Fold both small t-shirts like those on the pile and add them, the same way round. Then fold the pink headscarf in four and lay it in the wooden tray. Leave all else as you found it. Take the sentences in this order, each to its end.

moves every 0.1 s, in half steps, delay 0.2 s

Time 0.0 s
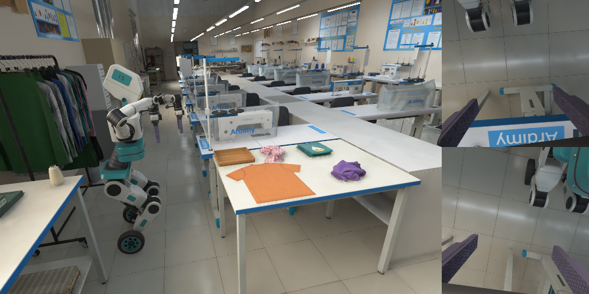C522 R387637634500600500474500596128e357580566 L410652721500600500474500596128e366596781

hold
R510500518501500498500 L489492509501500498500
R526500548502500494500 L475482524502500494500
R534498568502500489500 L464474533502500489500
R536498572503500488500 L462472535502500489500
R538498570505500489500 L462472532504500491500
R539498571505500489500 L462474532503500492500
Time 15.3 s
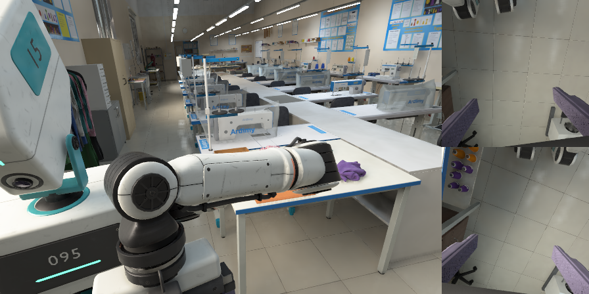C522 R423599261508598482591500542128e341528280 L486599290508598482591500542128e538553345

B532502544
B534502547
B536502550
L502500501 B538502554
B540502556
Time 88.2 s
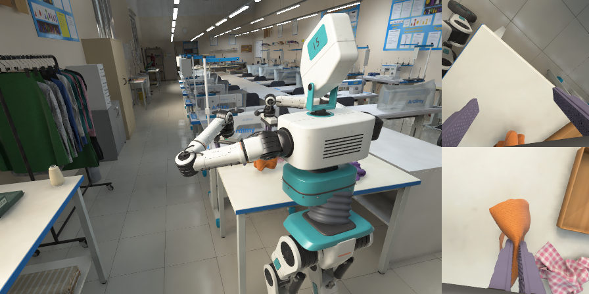C522 R566637594498600510473490596010e640576571 L510639535513597523412500548128e464603462

hold
hold
hold
hold
hold
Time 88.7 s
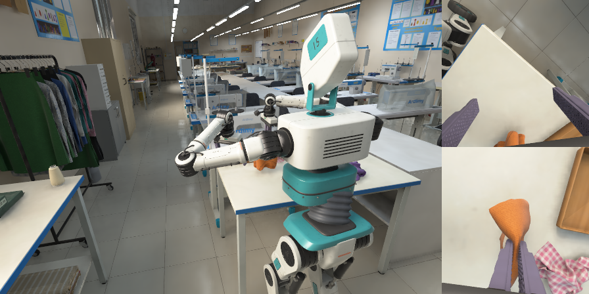C522 R565637594498600510473490596010e640576571 L510639535513597523412500548128e464603462

hold
hold
hold
hold
hold
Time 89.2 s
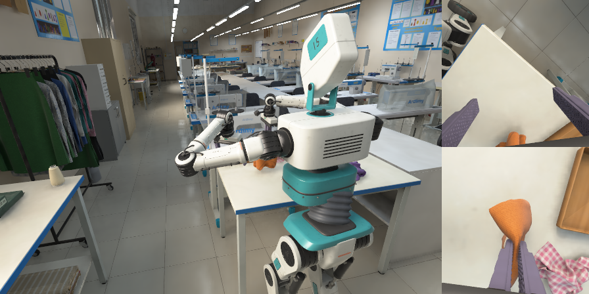C522 R565637594498600510473490596010e640576571 L510639535513597523412500548128e464603462

hold
hold
hold
hold
hold
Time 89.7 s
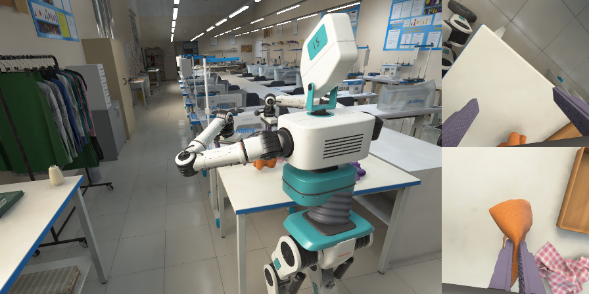C522 R566637594498600510473490596010e640576571 L510639535513597523412500548128e464603462

hold
hold
hold
hold
hold
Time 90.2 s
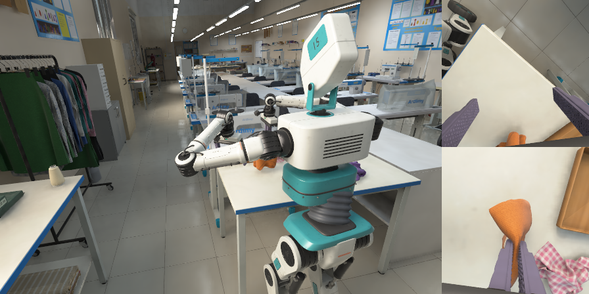C522 R566637594498600510473490596010e640576571 L510639535513597523412500548128e464603462

hold
hold
hold
hold
hold
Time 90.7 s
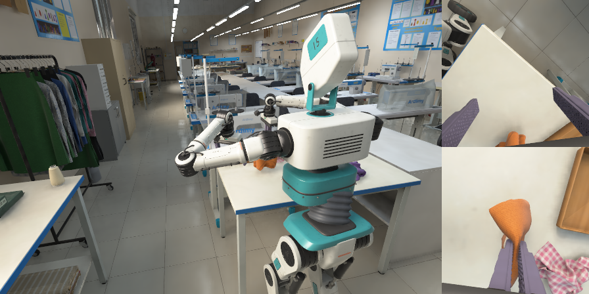C522 R566637594498600510473490596010e640576571 L510639535513597523412500548128e464603462

R502498501500502500500
R516488498499512502500
R532476495501524503500
R539472492501530503500
R538472494498532503500
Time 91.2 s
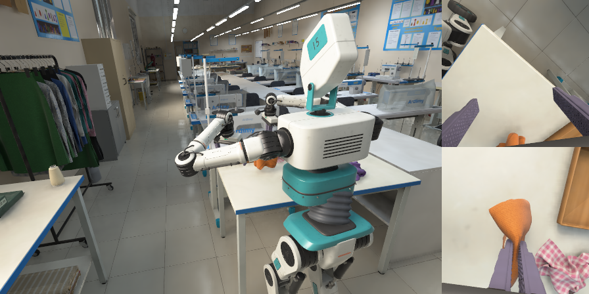C522 R568635594498600510480490597010e641575571 L510639535513597523412500548128e464603461

R537476495498530503500
R537476498499530502500
R537476498499532502500
R537480498499532502500
R536484500501530503500
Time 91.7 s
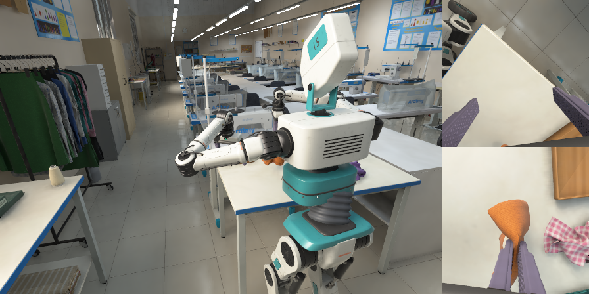C522 R578628593498599510509490599009e652572572 L510639535513597523412500548128e464603461

R537484503499530504500
R536486504498530503500
R534490506499532502500
R533494508501532503500
R535494509501530503500
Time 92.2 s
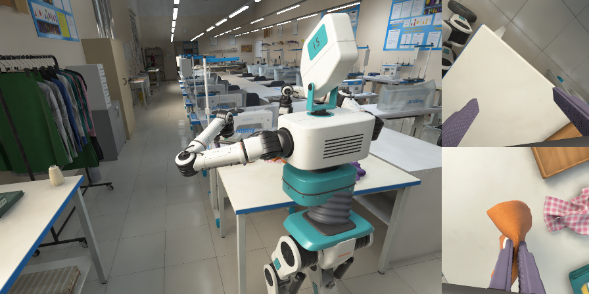C522 R588624593497599510538492592009e661570571 L510639535513597523412500548128e464603461

R534494510499530504500
R533496512499532504500
R533496512501532503500
R533496512501530503500
R533496512502530504500
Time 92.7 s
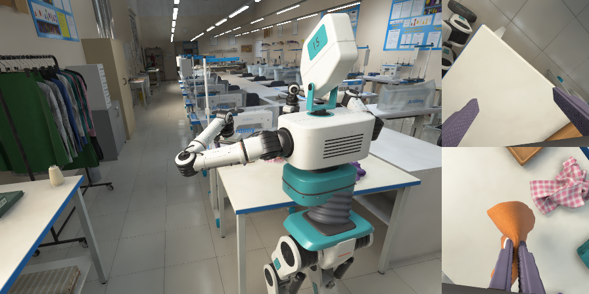C522 R597622596497599510561494579009e670570570 L510639535513597523412500548128e464603461

R532496514502532504500
R532496514501530503500e525494490
R533496515501530503500
R533496515501532503500
R533498515499532504500
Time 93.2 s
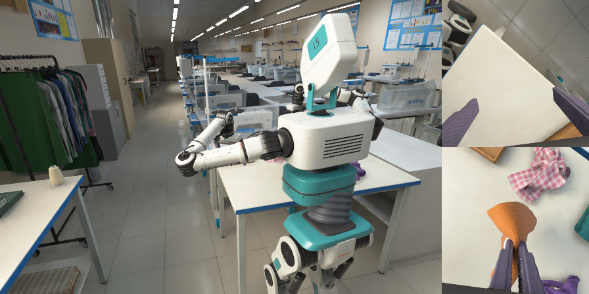C522 R606621599496599513581496558009e678570568 L510639535513597523412500548128e464603461

R534500518501530506500
R534500518502530504500
R532498516502530504500
R532498516502530504500
R533500519503530507500
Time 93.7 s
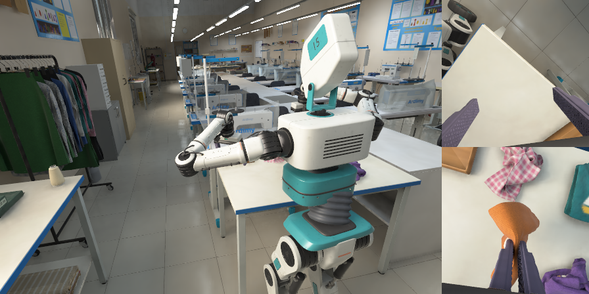C522 R616621604496599514596499529009e685571565 L510639535513597523412500548128e464603462

R535500520504530508500
R532498521504530508500
R531498523504528508500
R531500525504528508500
R533500526503530509500
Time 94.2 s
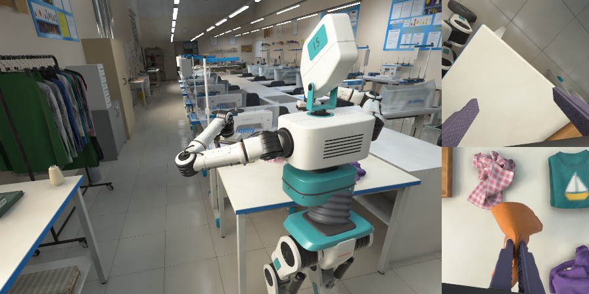C522 R625621610494598519600506502009e692572562 L510639535513597523412500548128e464603462

R533500526503530509500
R532500528504530508500
R531500530504530508500
R532500531504530508500
R534500532506528509500
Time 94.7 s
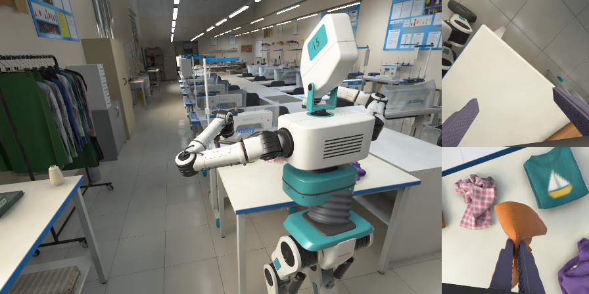C522 R634621618492597525596515474009e698574559 L510639535513597523412500548128e464603462

R532500531506528509500e515496488
R531498533504530508500e511496491
R532498535504530508500
R532502535507528512500
R531502537508526513500
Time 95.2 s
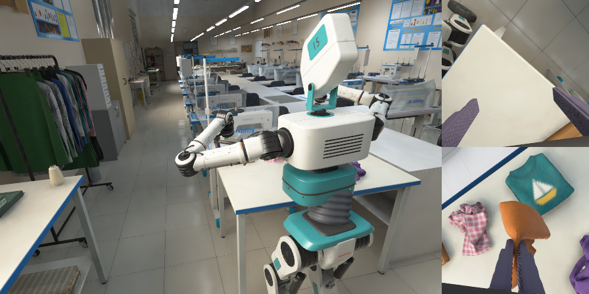C522 R642621626491595531585523452008e701575556 L510639535513597523412500548128e464603462

R531500540510524514500
R531500544512524515500
R531504547513522516500
R532506550513522516500
R529508550512522518500
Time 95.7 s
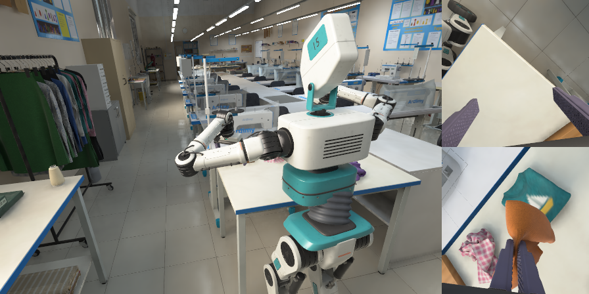C522 R650621636488591540567537436008e705578554 L510639535513597523412500548128e464603462

R530508553513524516500
R530510556513524516500
R527510556513522516500
R526512558513522516500
R525512560515522517500
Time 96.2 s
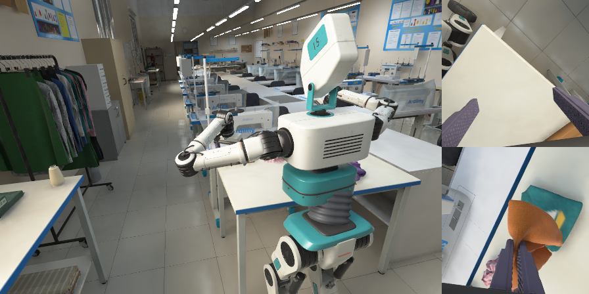C522 R659624651485583553545554429008e707581552 L510639535513597523412500548128e464603462

R523514563516518515500
R521516569519512515500
R518520574521510516500
R516522570519510515500
R509514544512506508500e485506512
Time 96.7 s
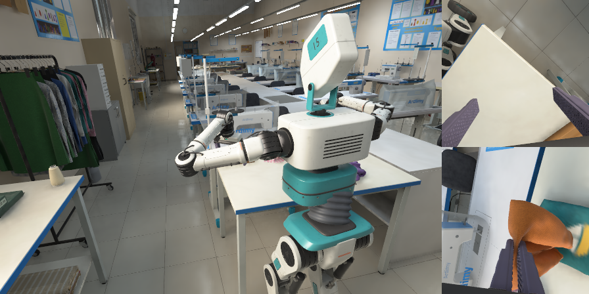C522 R666628671483571569522571433008e705585554 L510639535513597523412500548128e464603462

R502504516506502502500
hold
hold
hold
hold
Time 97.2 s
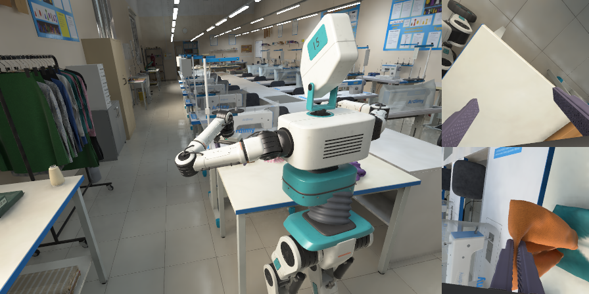C522 R668631679482564574516576437008e702588557 L510639535513597523412500548128e464603462

hold
hold
hold
R497496479487500498500
R497492457474500495500
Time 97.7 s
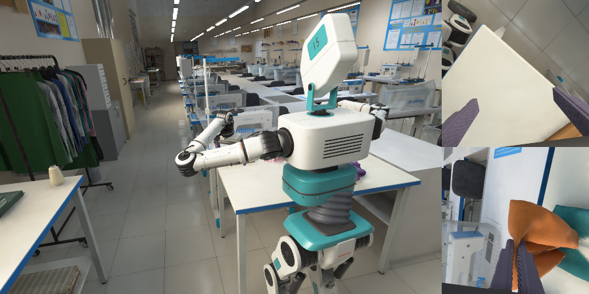C522 R668631679482565574516576437008e702588557 L510639535513597523412500548128e464603462

R497490450471500493500
R497494450471500493500
R499494451468500494500
R499492451468500494500
R497490450468500494500
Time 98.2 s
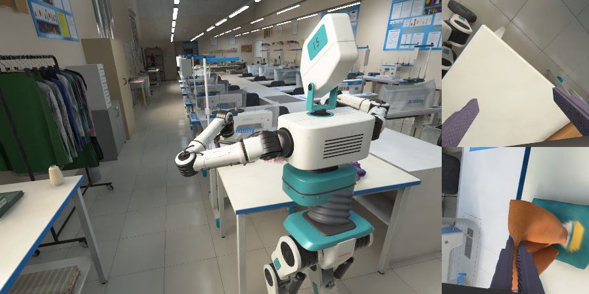C522 R667629667486581558520559422008e701584557 L510639535513597523412500548128e464603462

R498490448469500492500
R498490448469500492500
R498490448469500492500
R498490448469500492500
R500488450469500492500
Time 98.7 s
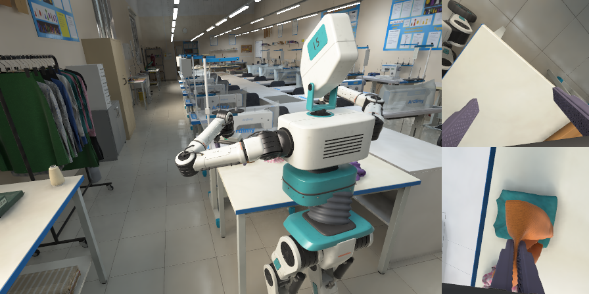C522 R667627655491593535523536409007e695578561 L510639535513597523412500548128e464603462

R498488448468500494500
R498488453473502494500
R498492470483502496500
hold
hold
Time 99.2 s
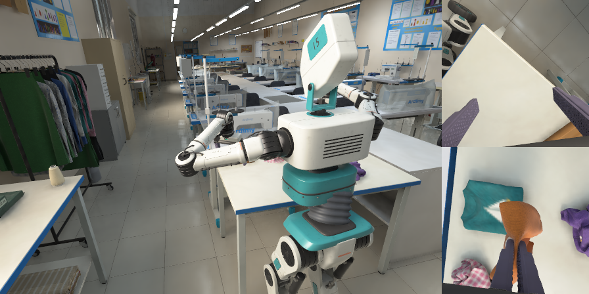C522 R666623641498600508524508403007e687573565 L510639535513597523412500548128e464603462

R502500501498500499500
R500500500
hold
hold
hold
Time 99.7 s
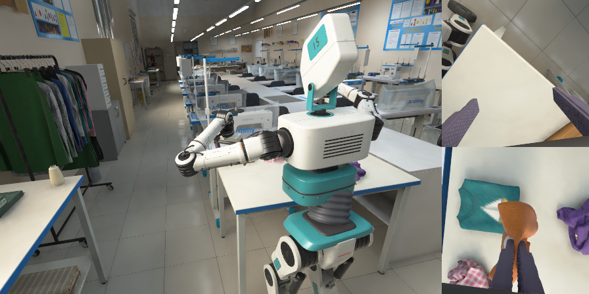C522 R666623640498600505524505403007e685573565 L510639535513597523412500548128e464603462

B501500500
B503500500
B504500500
B505500500
B506500500
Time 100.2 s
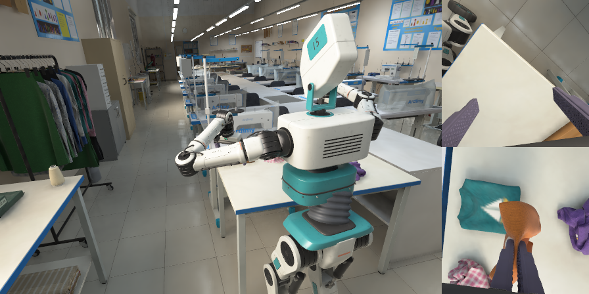C522 R666623640498600505524505403007e685573566 L510639536513597523412500548128e464603462

B507500500
B508500500
B509500500
B509500500
B510500500
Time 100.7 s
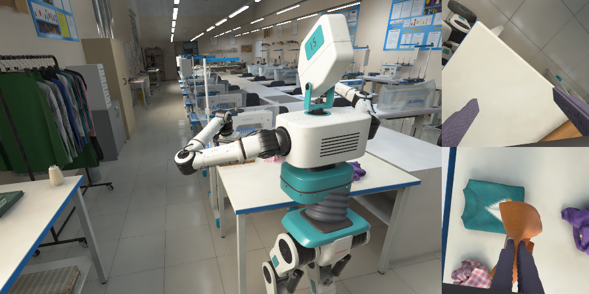C522 R665623644498600505524505403007e684573569 L509639539513597523412500548128e463603465

B510500500
B510500500
B510500500
B510500500
B510500500
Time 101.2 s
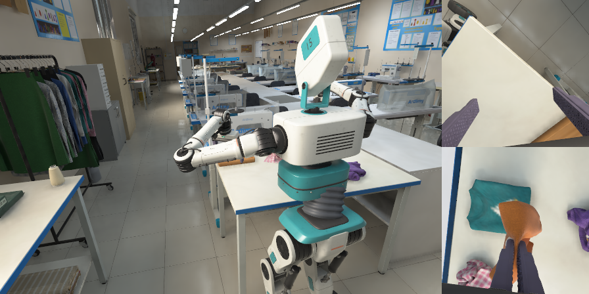C522 R663623649498600505524505403007e683573574 L507639545513597523412500548128e461603471

B510500500
B509500500
B509500500
B508500500
B507500500
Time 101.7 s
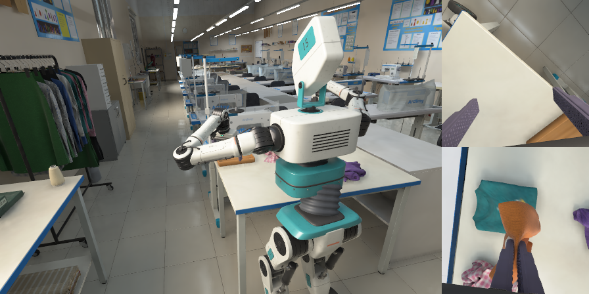C522 R661623654498600505524505403007e681573580 L505639549513597523412500548128e459603476

B506500500
B505500500
B503500500
B502500500
hold
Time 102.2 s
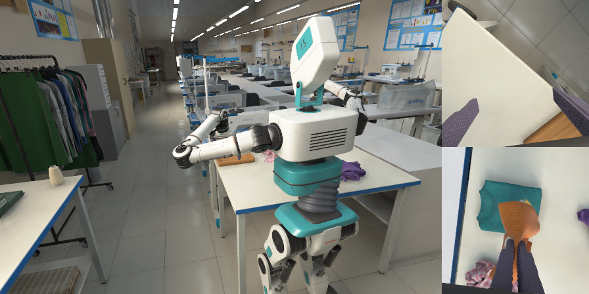C522 R660623657498600505524505403007e680573583 L504639553513597523412500548128e458603479

hold
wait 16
B499500500
B491500500
B476500500
B461500500
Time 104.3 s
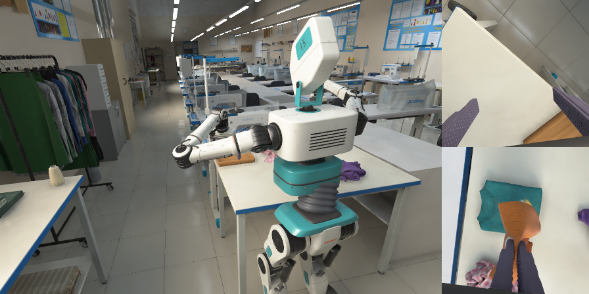C522 R660623658498600505524505403007e680573583 L504639553513597523412500548128e458603480

B453500500
B455500500
B465500500
B480500500
hold
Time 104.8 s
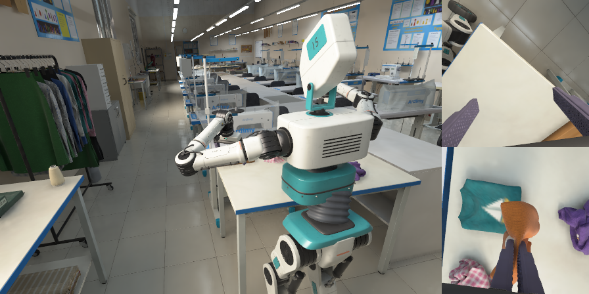C522 R666623638498600505524505403007e686573565 L511639534513597523412500548128e464603461

hold
hold
hold
hold
hold
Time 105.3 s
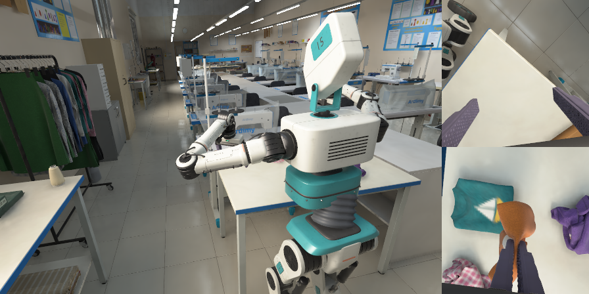C522 R668623634498600505524505403007e687573560 L512639530513597523412500548128e466603456

hold
hold
hold
hold
hold
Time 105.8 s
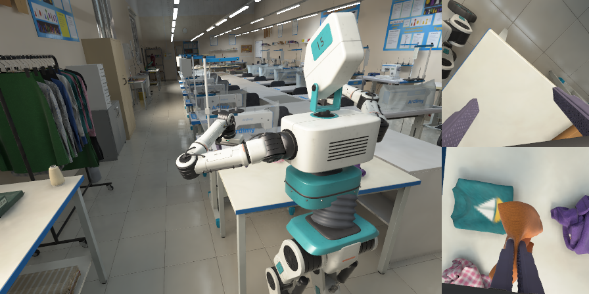C522 R668623634498600505524505403007e687573560 L512639530513597523412500548128e466603456

hold
hold
hold
hold
hold
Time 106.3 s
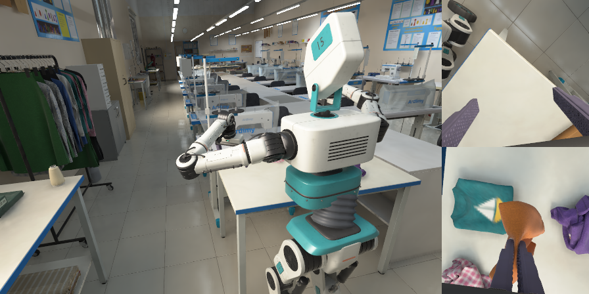C522 R668623634498600505524505403007e687573560 L512639530513597523412500548128e466603456

hold
hold
hold
hold
hold
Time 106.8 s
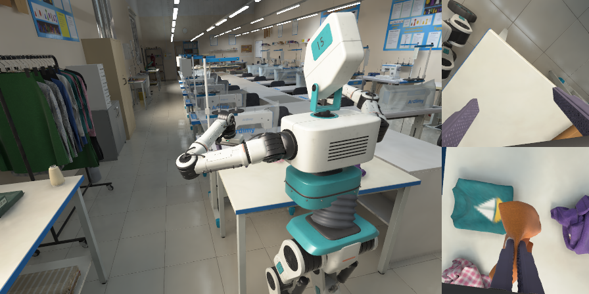C522 R668623634498600505524505403007e687573560 L512639530513597523412500548128e466603456

hold
hold
hold
hold
hold
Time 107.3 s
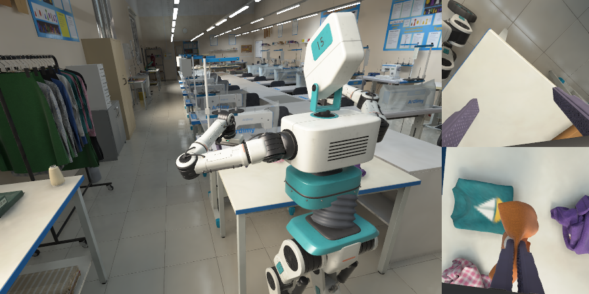C522 R668623634498600505524505403007e687573560 L512639530513597523412500548128e466603456

hold
hold
hold
hold
hold
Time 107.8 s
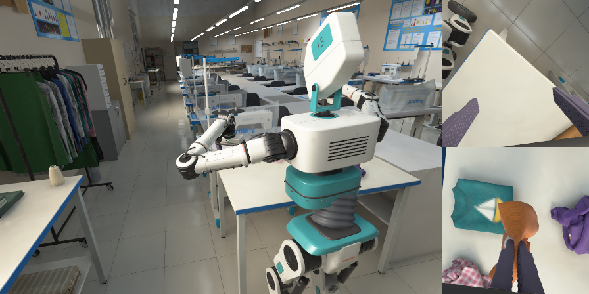C522 R668623634498600505524505403007e687573560 L512639530513597523412500548128e466603456

hold
hold
hold
hold
hold
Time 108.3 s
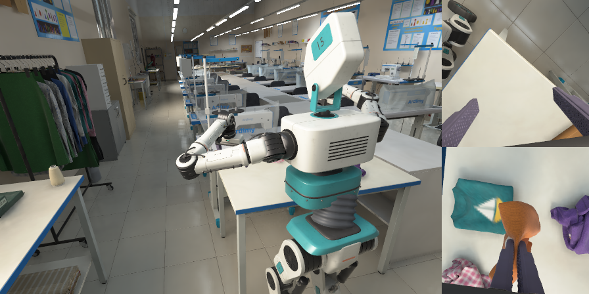C522 R668623634498600505524505403007e687573560 L512639530513597523412500548128e466603456

R467500488
R434500476
R425500472502500501500
R429502473502500501500
R434504476
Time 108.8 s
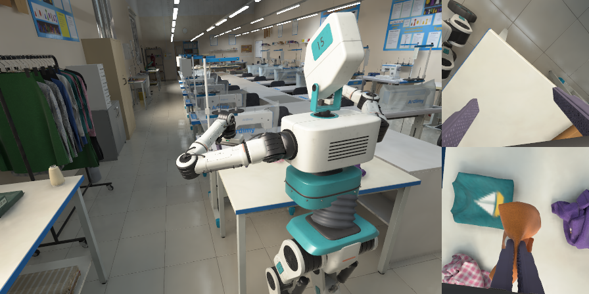C522 R661623632499600505524505403007e688573560 L512639530513597523412500548128e466603456

R436504477
R439504479500500500500
R443506481502500501500
R447506482
R449508483
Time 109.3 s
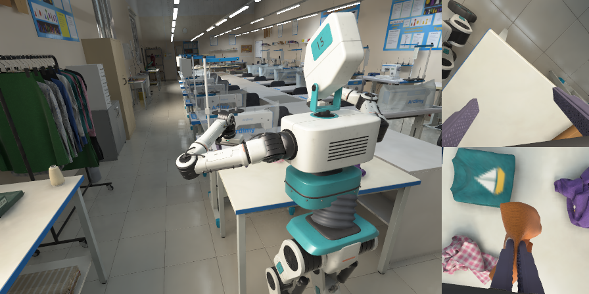C522 R643624625499600507524507403007e686574561 L512639530513597523412500548128e466603456

R449516486
R453528488502498501500
R456542487
R457556489
R465564491502500501500
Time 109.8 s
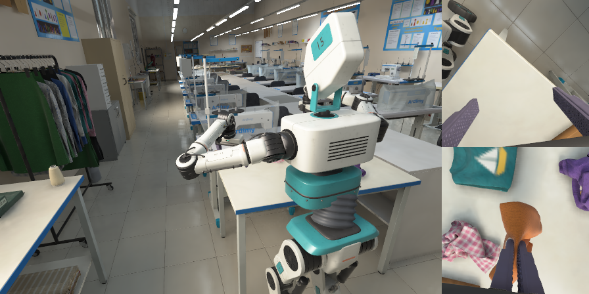C522 R628628621498600508524508403007e682576563 L512639530513597523412500548128e466603456

R474566492
R488560490503500502500
R499554483505500503500
R507552471508500503500e542514484
R509550461509500504500
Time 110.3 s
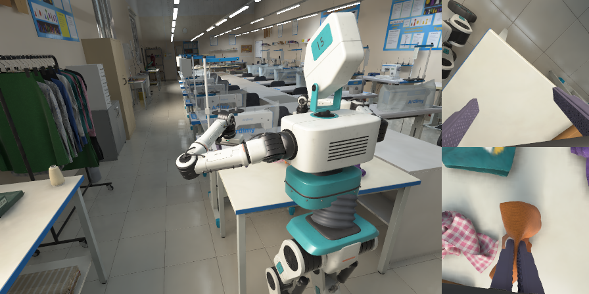C522 R620645618498599510525510404007e680583564 L512639530513597523412500548128e466603456

R509548453509500504500
R511548450508500503500
R510544452508500503500
R512542453509500501500
R512540453511500502500
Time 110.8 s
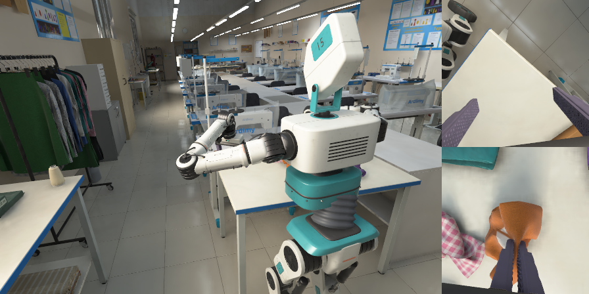C522 R623659607495598519524520405007e692588559 L512639530513597523412500548128e466603456

R510538452509500504500
R511536447508500503500
R511534447509500501500
R512534448511500502500
R514532447508500503500
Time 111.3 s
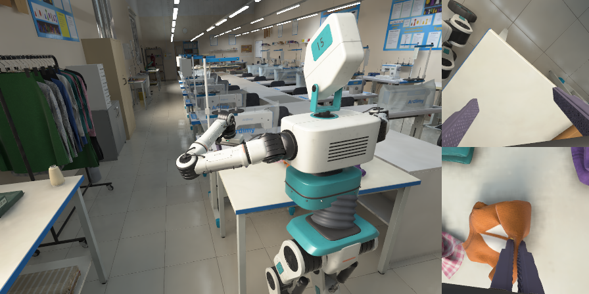C522 R626669595493596528523529407007e702592553 L512639530513597523412500548128e466603456

R512530446506500502500e518508483
R510530444506500502500e517516482
R510528444506500502500e523540472
R514524447506500502500e525556462
R510514466e517540471
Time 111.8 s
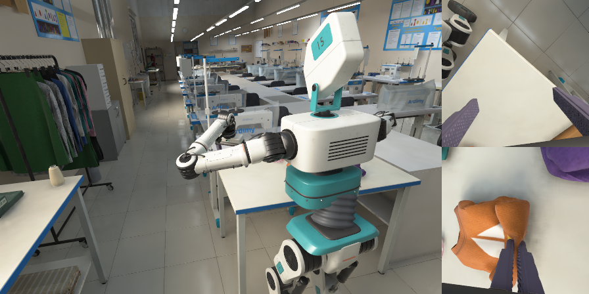C522 R629679579491593536523538410007e708597547 L512639530513597523412500548128e466603456

R503504488502500501500
hold
hold
hold
hold
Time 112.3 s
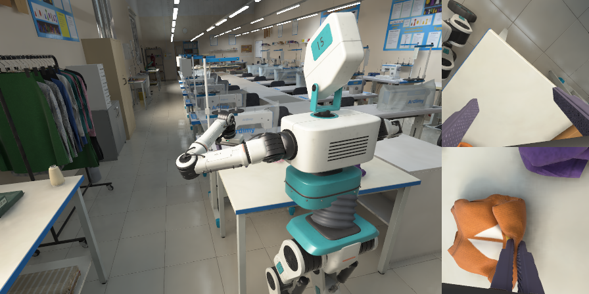C522 R631682571490591539522541411007e711605541 L512639530513597523412500548128e466603456

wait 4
R501502496497500498505
R503502492492500497514
R502502489491500499500
R502502489491500499512
R502502489491500496500
